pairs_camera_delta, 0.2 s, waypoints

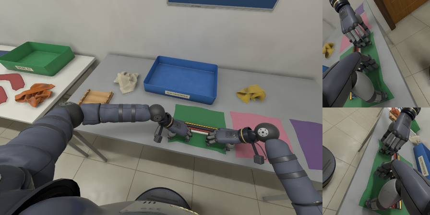R 274 193 640, -4 61 79, -94 -29 18, 66, tips 15 6 124, 21 87 126, 4 87 125, -12 87 122, -27 90 109. L 88 162 668, 3 62 78, -99 -7 10, 66, tips 15 -6 124, 21 -87 126, 4 -87 125, -13 -88 122, -28 -89 109. Base. Head 10 52. Camera 648, 0 -61 -79

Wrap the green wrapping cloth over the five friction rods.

R: position x=-1 y=+4 z=+6 rotation rx=+0.1 ry=+0.1 rz=+0.1 grip=-1 thumb thumb_x=+0 thumb_y=+0 thumb_z=+0 index index_x=+0 index_y=+0 index_z=+0 middle middle_x=+0 middle_y=+0 middle_z=+0 ring ring_x=+0 ring_y=+0 ring_z=+0 little little_x=+0 little_y=+0 little_z=+0 | L: position x=+0 y=+3 z=+3 rotation rx=+0.0 ry=-0.2 rz=-0.3 grip=-1 thumb thumb_x=+0 thumb_y=+0 thumb_z=+0 index index_x=+0 index_y=+0 index_z=+0 middle middle_x=+0 middle_y=+0 middle_z=+0 little little_x=+0 little_y=-1 little_z=+0 | base forward=+0 left=+0 turn_left=+0.0 | head pan=+0.1 tilt=+0.0
